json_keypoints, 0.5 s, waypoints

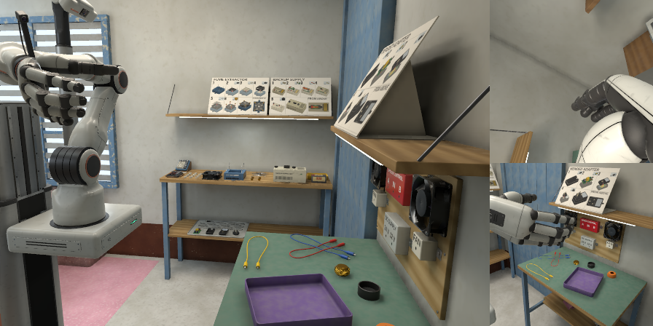R 321 -288 1342, 99 13 -9, 10 -94 -33, 136, tips 21 -15 175, 30 148 177, 6 149 178, -18 150 173, -40 147 146. Base. Camera 727 -930 1297, -14 97 -18, 99 15 1
{"arm": {"points": [202.9, -303.7, 1352.5, 314.0, -214.6, 1367.7, 328.9, -361.6, 1316.8], "thumb": [21.2, -15.5, 175.3], "index": [30.0, 148.5, 177.0], "middle": [5.6, 149.2, 177.9], "ring": [-17.8, 149.7, 172.7], "little": [-39.9, 147.0, 145.9]}, "base": [0.0, 0.0, 0.000]}

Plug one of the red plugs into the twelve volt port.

{"arm": {"points": [205.3, -300.2, 1352.6, 316.3, -211.1, 1367.8, 331.3, -358.1, 1316.9]}, "base": [76.2, 84.1, -0.002]}
